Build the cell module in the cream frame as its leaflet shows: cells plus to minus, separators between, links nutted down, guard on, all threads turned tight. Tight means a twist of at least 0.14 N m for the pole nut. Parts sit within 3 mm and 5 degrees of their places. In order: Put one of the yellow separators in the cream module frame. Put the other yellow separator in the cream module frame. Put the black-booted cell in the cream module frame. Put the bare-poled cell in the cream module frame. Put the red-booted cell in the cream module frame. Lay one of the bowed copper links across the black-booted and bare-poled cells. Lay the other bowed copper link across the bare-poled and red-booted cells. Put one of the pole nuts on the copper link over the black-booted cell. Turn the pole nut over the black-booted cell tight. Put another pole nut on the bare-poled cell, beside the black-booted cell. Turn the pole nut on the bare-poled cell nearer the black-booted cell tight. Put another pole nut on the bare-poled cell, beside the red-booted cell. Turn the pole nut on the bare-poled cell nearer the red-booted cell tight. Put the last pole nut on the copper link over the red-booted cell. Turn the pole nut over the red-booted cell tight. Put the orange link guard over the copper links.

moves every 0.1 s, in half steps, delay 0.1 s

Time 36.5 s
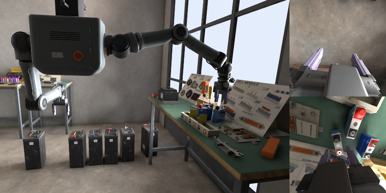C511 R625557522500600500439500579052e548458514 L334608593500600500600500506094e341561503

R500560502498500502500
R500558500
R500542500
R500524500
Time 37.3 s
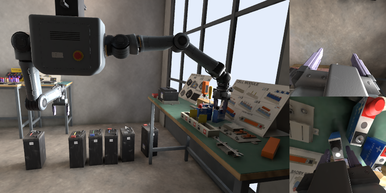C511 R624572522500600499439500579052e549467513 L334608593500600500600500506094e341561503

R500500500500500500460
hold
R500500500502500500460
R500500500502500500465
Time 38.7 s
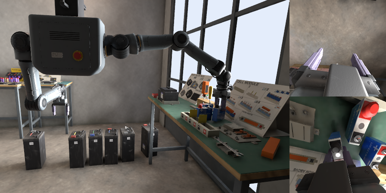C511 R624565523500600500439500579032e549462514 L334608593500600500600500506094e341561503

R498390500500506500500
R480400501500528500500e474420510
R459422502500552500500e466416513
R447452504498564500500e467422507
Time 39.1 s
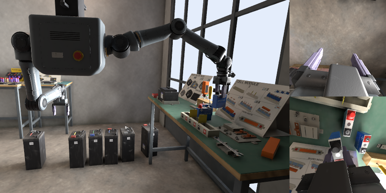C511 R619545523500600500457500590032e543444515 L334608593500600500600500506094e342562503

R441476505500572500500e469434502
R438490507500574502500e470446496
R439494505500574502500
R441494505500574500500
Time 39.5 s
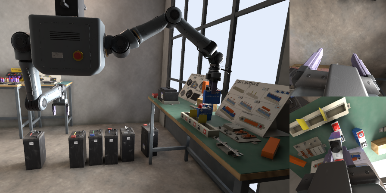C511 R606542524500600500512500599032e536431514 L334608593500600500600500506094e341562503

R441494505500574500500
R441494505500574502500
R441494505500574502500
R441496505500572500500e480470475
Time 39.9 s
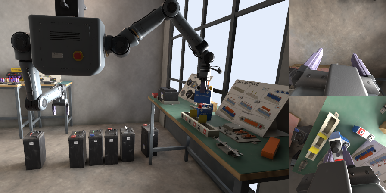C511 R592542525500600500565500576032e530423508 L334608593500600500600500506094e341562503

R441498505500572500500e481474475
R441502505500574500500e486480470
R445508504500568500500e492490471
R461522502500546502500e505504482
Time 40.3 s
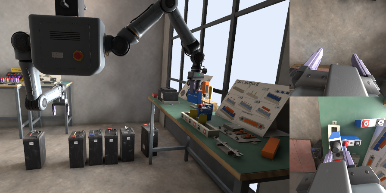C511 R579543526501600500595499531032e527418502 L334608593500600500600500506094e341561503

R480530501500524502500
R494520501500510500500
hold
hold
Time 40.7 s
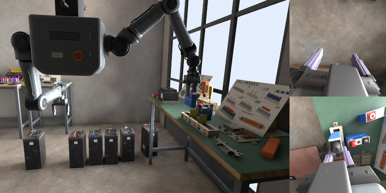C511 R576548526500600500598500520032e529420501 L334608593500600500600500506094e341561503

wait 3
R504496501
hold
hold
R500496500
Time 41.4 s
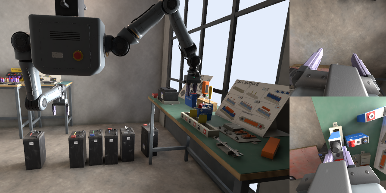C511 R577548526500600500598500520032e529420501 L334608593500600500600500506094e341561503

hold
R500500500
R500506500502502500500
R500522500
R502540500
R500550502
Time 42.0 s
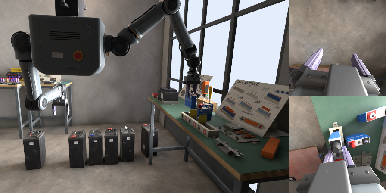C511 R576552526500600500598500519032e532424501 L334608593500600500600500506094e341561503

R500550502
R502538500
R502518500
R502504500
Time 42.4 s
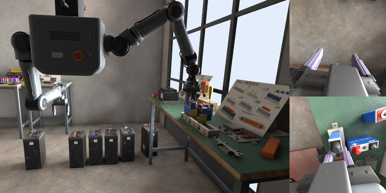C511 R576562526500600500598500519032e537430502 L334608593500600500600500506094e341561503

R502502500
hold
hold
hold
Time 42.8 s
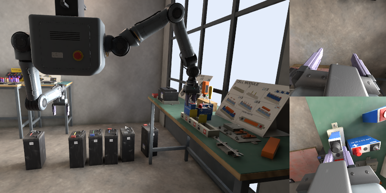C511 R576563526500600500598500519032e537431502 L334608593500600500600500506094e341561503

R500518500
R500538500
R500532500
R502512500
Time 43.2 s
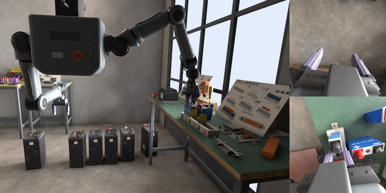C511 R576569526500600501598500519032e540435503 L334608593500600500600500506094e341561503

R502500500
R502498500
hold
hold
R500502500500500500512
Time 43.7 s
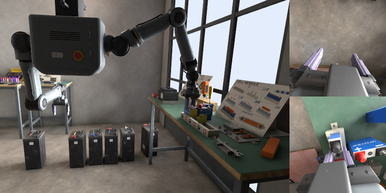C511 R577570526500600500598500519032e540436503 L334608593500600500600500506094e341561503

hold
hold
hold
hold
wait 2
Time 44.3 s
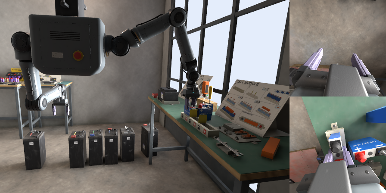C511 R577570526500600500598500519043e540436503 L334608593500600500600500506094e341561503

hold
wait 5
R498500502
hold
R500500500
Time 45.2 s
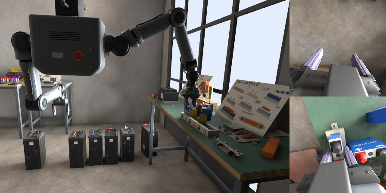C511 R576570526500600500598500519044e541436503 L334608593500600500600500506094e341561503

hold
R500496500
R500476500e487480504
R504452503500502500500
R518436513500518500500
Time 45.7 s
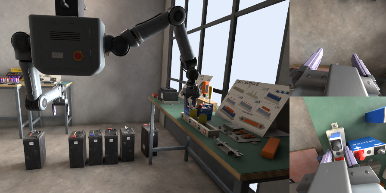C511 R577565526500600500598500518044e538432503 L334608593500600500600500506094e341562503

R535432525500538500508
R551454538500556502500
R561484550500568502500
R567498552498574500500
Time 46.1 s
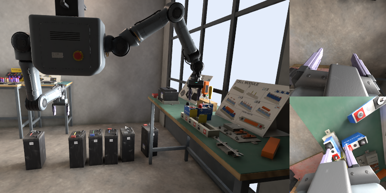C511 R587555534499600501598501478052e539433502 L334608593500600500600500506094e341562503

R569500553498576500500
R569500553500574500500e528560530
R565500550500572498500e523560538
R560500545498566498500e518560541
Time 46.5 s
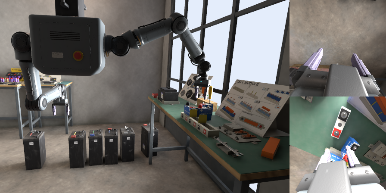C511 R602555546499600500570500428052e545446509 L334608593500600500600500506094e341561503

R554500542500560498500e516564545
R547502535500550498500e510562544
R535510525500538500500
R522510515500524500500
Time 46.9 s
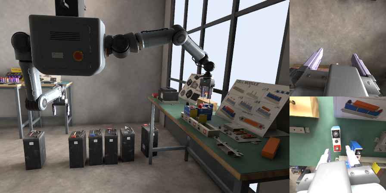C511 R612556554499600500537500407052e547459518 L334608593500600500600500506094e341562503

R509506507500510498500
R504502503500502498500
hold
hold
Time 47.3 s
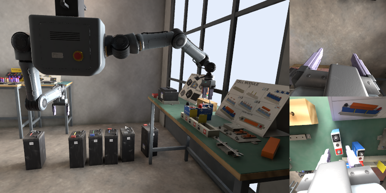C511 R614557554500600500532500405052e547461520 L334608593500600500600500506094e341562503

R500524502
R502548500
R500560498
R500558500
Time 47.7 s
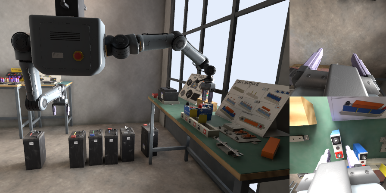C511 R614565555500600500533500405052e547466521 L334608593500600500600500506094e341562503

R500542500
R502524500
R502510500
hold
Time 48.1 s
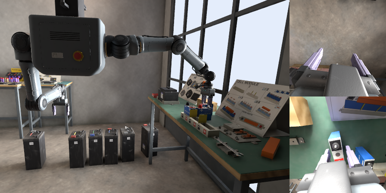C511 R614572555500600500533500405052e547470522 L334608593500600500600500506094e341562503

hold
R500500500500500500460
R500500500500500500460
R500500500500500500460
R500500500500500500460
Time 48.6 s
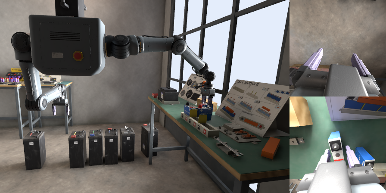C511 R614572555500600500533500405039e547470522 L334608593500600500600500506094e341562503

R500500500500500500468
hold
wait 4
R500496500
R500488500
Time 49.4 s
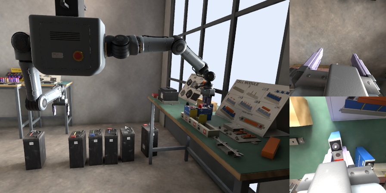C511 R614572555500600500533500405032e547470522 L334608593500600500600500506094e341562503

R502462502
R503434505
R503410505
R500396498500498500500
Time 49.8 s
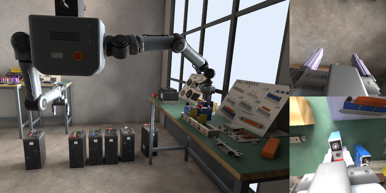C511 R614562555500600500533500405032e547463520 L334608593500600500600500506094e341562503

R494406487500488500500e492434474
R486426474500478500500e490428462
R476444456500468500500e487426450
R465466434500454500500e481422435
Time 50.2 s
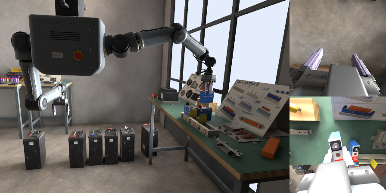C511 R611544550500600500544500410032e545448512 L334608593500600500600500506094e342561503

R456482417500442500500
R449492409500436502500
R449494409500434502500
R451494410498434500500
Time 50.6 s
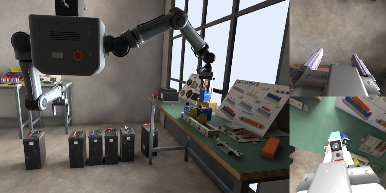C511 R601542532500600500579500439032e539433496 L334608593500600500600500506094e342561503

R450494412498434500500
R449494411500434500500
R450496412500436500500e461454476
R454504414500438502500e468464487
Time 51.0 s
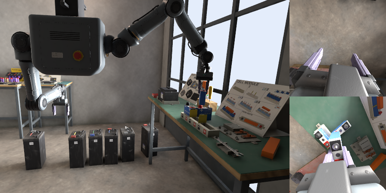C511 R589542512501600501599499486032e530422487 L334608593500600500600500506094e342561503

R460512427500446502500
R476524458498466500500
R490526482498486500500
R498516498
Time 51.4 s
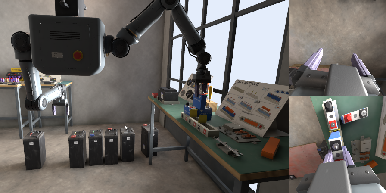C511 R582546499500600500598500519032e529421486 L334608593500600500600500506094e341561503

hold
R502496500
hold
R500498500
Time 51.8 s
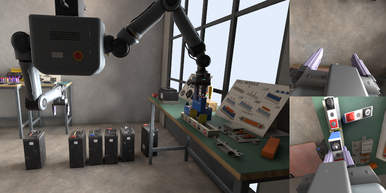C511 R582548499500600500598500520032e529421486 L334608593500600500600500506094e341561503

R500506500
R500518498502500498500
R502536498
R502548500500500500500
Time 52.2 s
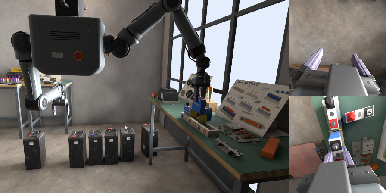C511 R582553499500600501598499520032e532424485 L334608593500600500600500506094e341561503

R500550502
R502542502
R502524500
R500508498
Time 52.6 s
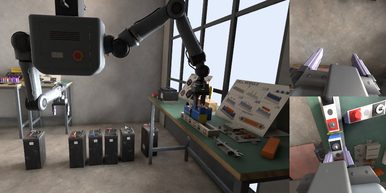C511 R582563499500600500598500520032e537431486 L334608593500600500600500506094e341561503

R502502498
R502502500
hold
hold
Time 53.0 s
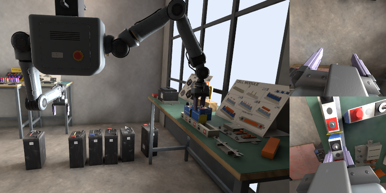C511 R582564499500600500598500520032e537431486 L334608593500600500600500506094e341561503

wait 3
R502494500
hold
hold
R502518500
R502538500
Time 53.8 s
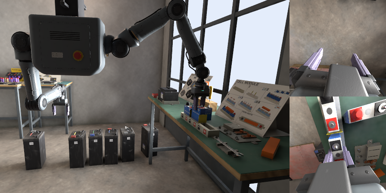C511 R582564499500600500598500520032e538433487 L334608593500600500600500506094e341561503

R500532500
R500512500
R502502500
R502498500
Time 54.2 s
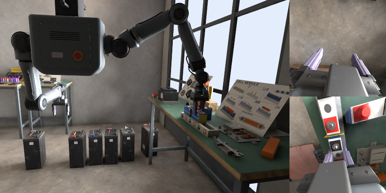C511 R582570499500600500598500520032e540436487 L334608593500600500600500506094e341561503

hold
hold
R500500500500500500512
hold
hold
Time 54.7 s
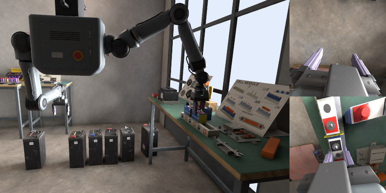C511 R582570499500600500598500520033e540436487 L334608593500600500600500506094e341561503

hold
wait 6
R500502500
hold
hold
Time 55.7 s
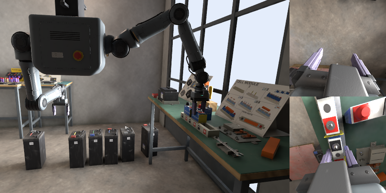C511 R582570499500600500598500520044e540436487 L334608593500600500600500506094e341561503

hold
R500476500
R501450504500508500500
R513438518500532500500
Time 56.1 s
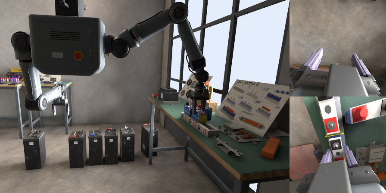C511 R582565499500600500599500517044e538433486 L334608593500600500600500506094e341561503

R523442536500554500508
R530460543500566500500
R529480547500572500500
R529494547500574502500
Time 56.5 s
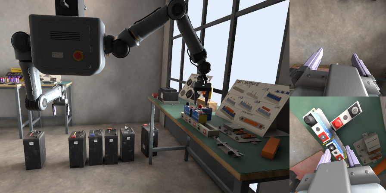C511 R588556508501600500595499469052e537432484 L334608593500600500600500506094e341561503

R531498547500574500500e519530509
R531498547500574500500e518530513
R529496547500572500500
R530496545500572500500
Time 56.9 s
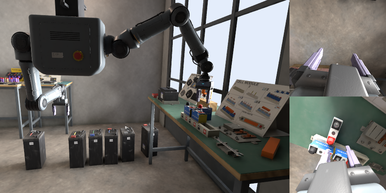C511 R595555518500600500564500423052e541439487 L334608593500600500600500506094e341562503

R528500543500568500500
R521506534500552500500
R515510520500534500500
R507506509500516500500
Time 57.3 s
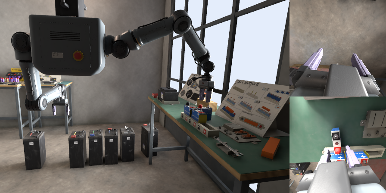C511 R600556526499600500527500404052e545446489 L334608593500600500600500506094e341562503

R502502502500504498500
hold
R500500500500500500500
hold
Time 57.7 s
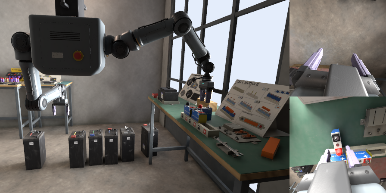C511 R600556526500600500525500403052e545446489 L334608593500600500600500506094e341562503

R500504500
R502524500
R502546500
R500558500
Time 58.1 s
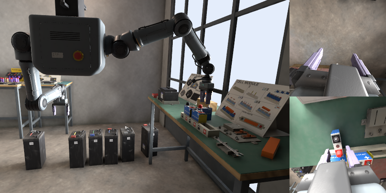C511 R600562526500600500525500403052e547450491 L334608593500600500600500506094e341562503

R500558500
R500542500
R500524500
R502510500
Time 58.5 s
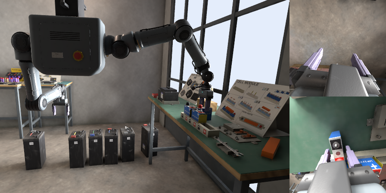C511 R600571526500600500525500403052e548456492 L334608593500600500600500506094e341562503

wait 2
R500500500500500500460
R500500500500500500460
R500500500500500500460
hold
R500500500500500500460
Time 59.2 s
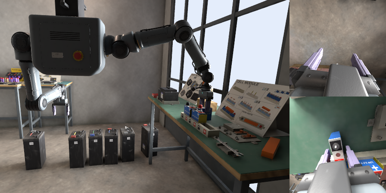C511 R601572526500600500525500403040e549456492 L334608593500600500600500506094e341562503

R500500500500500500467
hold
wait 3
R500496500
R500490500
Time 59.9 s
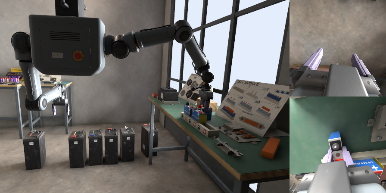C511 R600572526500600500525500403032e548456492 L334608593500600500600500506094e341562503

R500466500
R502436500
R506412499
R503400496500496500500e477440489
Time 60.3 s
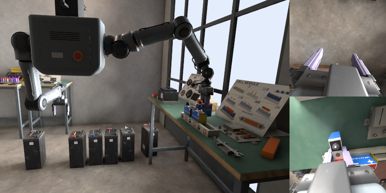C511 R600560526500600500525500403032e546449490 L334608593500600500600500506094e341562503

R497402481500484500500e470432483
R492414460500468500500e465434477
R487446435500450500500e464442470
R482476418500436500500e466452469
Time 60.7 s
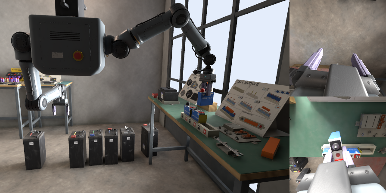C511 R599543518500600500548500412032e539435485 L334608593500600500600500506094e341562503

R479490414500432500500e468460471
R480494414500432500500e471464477
R480496414500432500500
R481496412500432500500
